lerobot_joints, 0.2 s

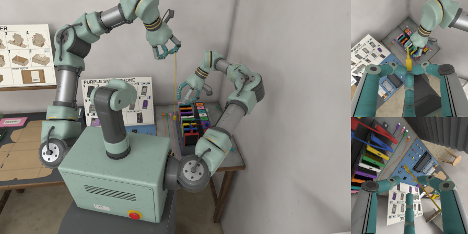R joints 115 29 -117 74 -64 95 70, 529 -116 327, -24 44 -87, -37 78 50, 43, tips 0 -29 147, 26 15 146, -26 15 147. L joints 134 9 -76 80 -113 119 -47, 453 -55 604, 45 -22 -87, 1 -97 25, 8, tips 0 14 133, 12 -8 133, -6 -4 129. Torso joints 421. Base. Camera -364 -230 1002, 74 13 -66, 18 -98 2
{"right_j1.pos": 115.1, "right_j2.pos": 29.1, "right_j3.pos": -116.6, "right_j4.pos": 74.5, "right_j5.pos": -63.9, "right_j6.pos": 94.9, "right_j7.pos": 70.0, "right_grip.pos": 30, "right_thumb_x.pos": 0.0, "right_thumb_y.pos": -29.4, "right_thumb_z.pos": 146.5, "right_index_x.pos": 25.5, "right_index_y.pos": 14.8, "right_index_z.pos": 146.4, "right_middle_x.pos": -25.5, "right_middle_y.pos": 14.8, "right_middle_z.pos": 146.5, "left_j1.pos": 133.6, "left_j2.pos": 8.8, "left_j3.pos": -75.9, "left_j4.pos": 79.7, "left_j5.pos": -113.4, "left_j6.pos": 118.6, "left_j7.pos": -47.4, "left_grip.pos": 5, "left_thumb_x.pos": 0.0, "left_thumb_y.pos": 13.9, "left_thumb_z.pos": 133.4, "left_index_x.pos": 11.9, "left_index_y.pos": -8.1, "left_index_z.pos": 133.1, "left_middle_x.pos": -6.1, "left_middle_y.pos": -3.8, "left_middle_z.pos": 128.8, "t1.pos": 421.3, "forward.pos": 0.0, "left.pos": 0.0, "turn_left.pos": 0.0}

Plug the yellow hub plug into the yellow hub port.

{"right_j1.pos": 114.3, "right_j2.pos": 27.4, "right_j3.pos": -116.8, "right_j4.pos": 72.1, "right_j5.pos": -64.5, "right_j6.pos": 97.8, "right_j7.pos": 64.5, "right_grip.pos": 26, "right_thumb_x.pos": 0.0, "right_thumb_y.pos": -27.4, "right_thumb_z.pos": 146.5, "right_index_x.pos": 23.5, "right_index_y.pos": 13.8, "right_index_z.pos": 146.3, "right_middle_x.pos": -23.5, "right_middle_y.pos": 13.8, "right_middle_z.pos": 146.5, "left_j1.pos": 133.6, "left_j2.pos": 8.8, "left_j3.pos": -75.9, "left_j4.pos": 79.7, "left_j5.pos": -113.4, "left_j6.pos": 118.6, "left_j7.pos": -47.4, "left_grip.pos": 0, "left_thumb_x.pos": 0.0, "left_thumb_y.pos": 8.9, "left_thumb_z.pos": 130.5, "left_index_x.pos": 7.9, "left_index_y.pos": -1.2, "left_index_z.pos": 129.1, "left_middle_x.pos": -6.1, "left_middle_y.pos": -3.8, "left_middle_z.pos": 129.8, "t1.pos": 421.3, "forward.pos": 0.0, "left.pos": 0.0, "turn_left.pos": 0.0}
